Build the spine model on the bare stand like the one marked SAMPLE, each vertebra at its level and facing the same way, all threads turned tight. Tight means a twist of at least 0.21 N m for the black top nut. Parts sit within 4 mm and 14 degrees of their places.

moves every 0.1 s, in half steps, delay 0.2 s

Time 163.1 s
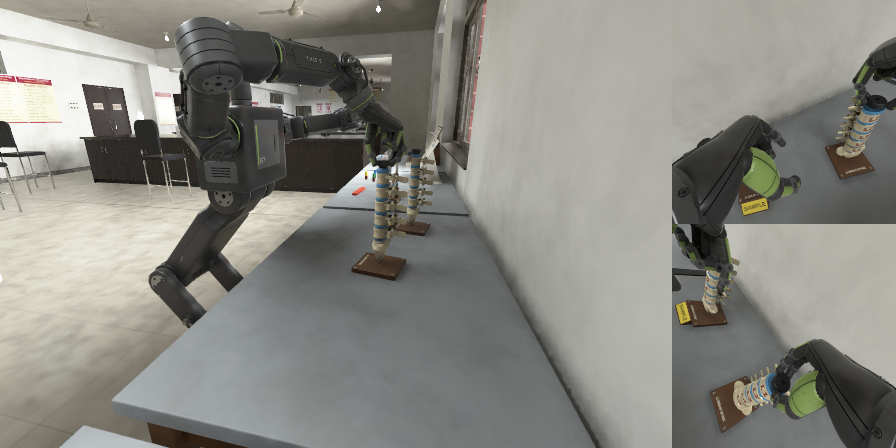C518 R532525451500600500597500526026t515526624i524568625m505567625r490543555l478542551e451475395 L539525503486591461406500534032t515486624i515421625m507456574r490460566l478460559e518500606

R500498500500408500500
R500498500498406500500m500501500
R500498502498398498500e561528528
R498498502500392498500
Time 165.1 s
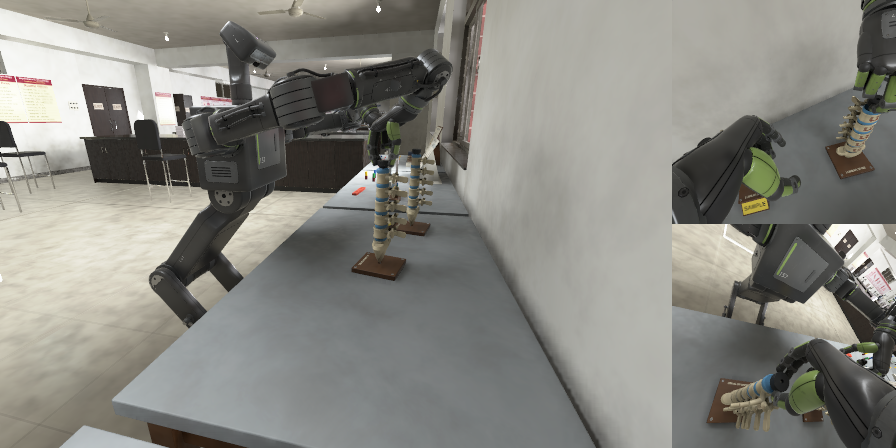C518 R533525451500600500434500575025t515527625i524569626m506566626r490540566l479539559e484492415 L539525504486591461406500534032t515486624i515421625m507456574r490460566l478460559e517500606

R496496498500606500500t503517495i499491498m500492497e424494423
R494496499502610500500t504518494i499490497m500492496r500500497l501500497
R494496501502610498500t504518494r500500497
R496496502502610498500t505518494l500500498e421478452
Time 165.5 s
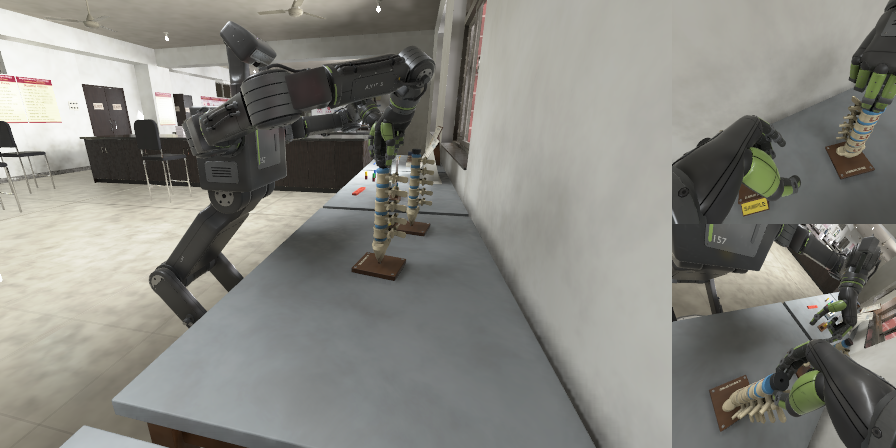C518 R533525450499600499491501600021t513530624i524567626m506564625r490540563l479539557e473491403 L539525503485591461406500534032t515486624i515421625m507456574r490460566l478460559e517500606

R496496502502604500500r500500497l500500498
R494496505502598500500e444452486
R494496505500592500500t506518494r500501497l500501498
R495496507500590498500
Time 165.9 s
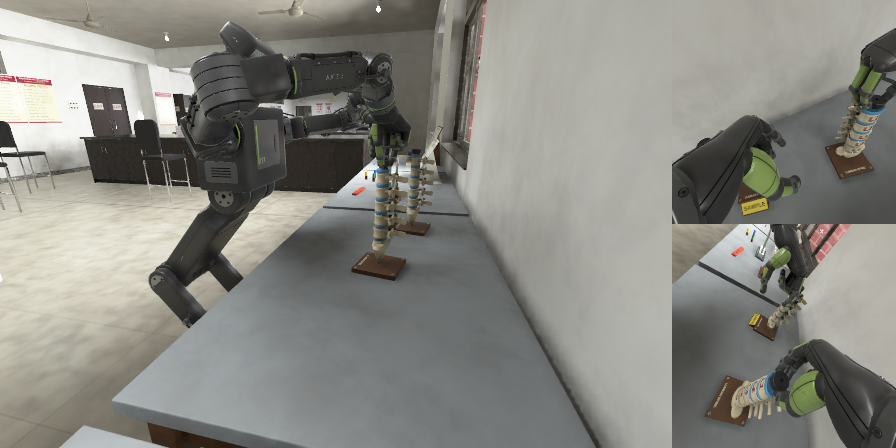C518 R533526450499600499564501577021t513530624i525567625m506564624r490540560l479539554e457487393 L539525503486591461406500534032t515486624i515421625m507456574r490460566l478460559e517500606

R495496507500588498500
R495496507500588500500r499501498l500501499e503442532
R495496509500590500500
R497498508500596500500
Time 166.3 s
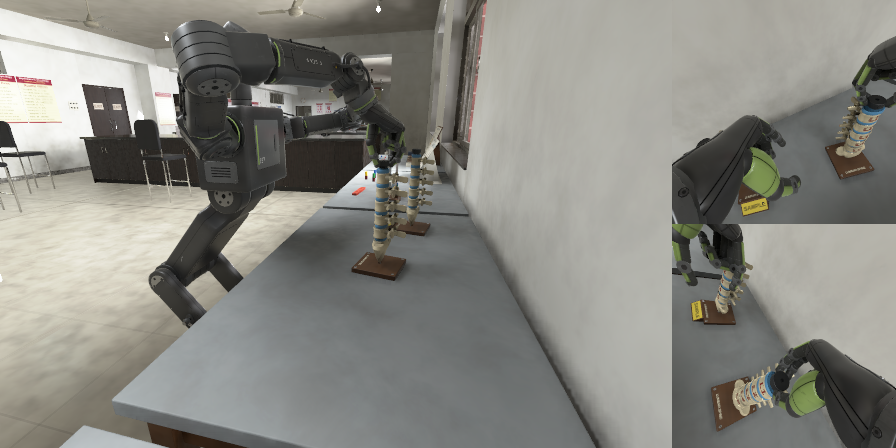C518 R532526450499600500598501521021t513530624i525567625m506564624r491541558l479540552e450477394 L539525503486591461406500534032t515486624i515421625m507456574r490460566l478460559e518500606

R497498506500604500500t507518494i498490497r500502499l500501499e548438576
R499498506498610500500
R501498506498610500500e562452596
R500498504498610500500
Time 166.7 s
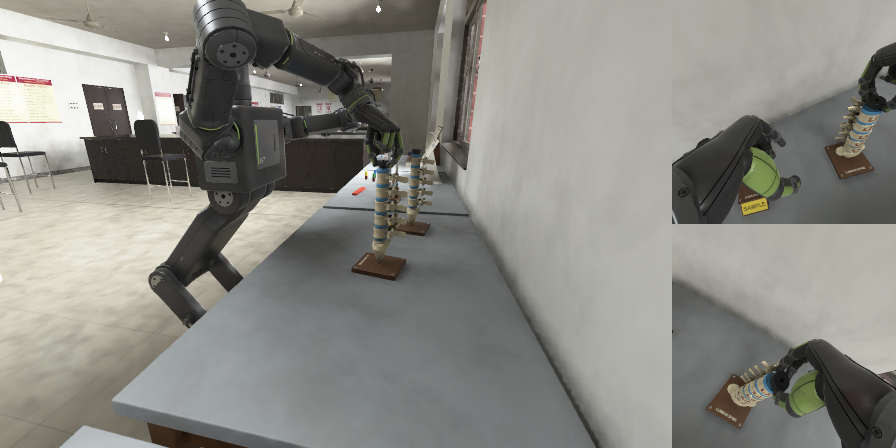C518 R532525450500600501587501451021t514530624i525567625m506564624r490542556l478541551e456464405 L539525503486591461406500534032t515486624i515421625m507456574r490460566l478460559e518500606

R502498502498610500500
R502498502498612500500e559498586
R502498500498608500500
R502498500498572500500
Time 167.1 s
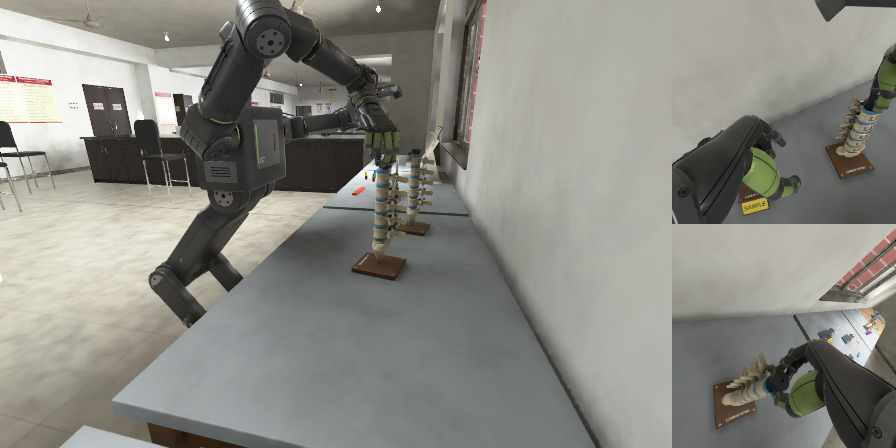C518 R531525451500600500525500403021t514529624i524567625m506564624r490543556l478542551e469457423 L539525504486591461406500534032t515486624i515421625m507456574r490460566l478460559e518500606

R502498498500530500500
R500498498
Rt507518494m500493498
R498498498
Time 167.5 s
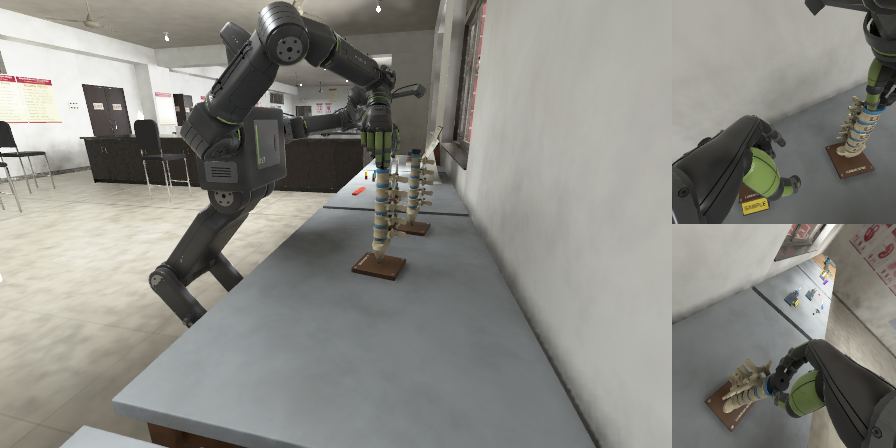C518 R532525451500600500483500402021t514529624i524567625m506564624r490543556l478542551e476459433 L539525504486591461406500534032t515486624i515421625m507456574r490460566l478460559e518500606

hold
hold
hold
Rt505518495m499494498
